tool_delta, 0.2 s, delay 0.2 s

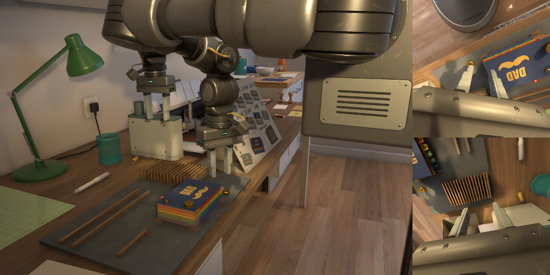R -153 221 975, 0 100 0, -90 0 43, 50. L 28 330 791, 0 100 0, -89 0 -45, 34. Base. Camera 422, -1 29 96, 100 2 0

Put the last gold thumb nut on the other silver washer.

R500500500 L483473518500499447500 B500500500
